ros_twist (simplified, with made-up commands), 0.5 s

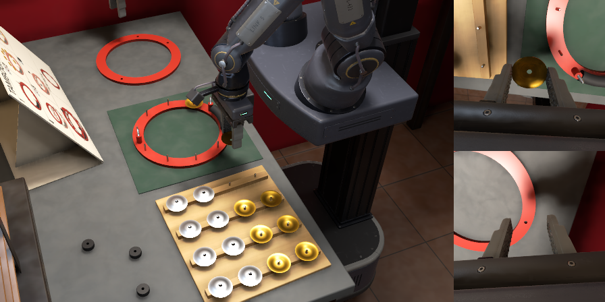R 430 -402 911, 0 0 -100, 21 -98 0, 44. L 320 174 887, 0 1 -100, 5 -100 -1, 43. Camera 681 1042 1766, -27 -66 -70, -93 37 0

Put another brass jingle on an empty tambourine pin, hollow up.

right_twist: {linear: {x: 0.001, y: 0.000, z: -0.001}, angular: {x: 0.00, y: 0.00, z: 0.00}}
right_gripper: {position: 0.044}
left_twist: {linear: {x: 0.081, y: -0.230, z: -0.004}, angular: {x: 0.00, y: 0.00, z: 0.00}}
left_gripper: {position: 0.039}
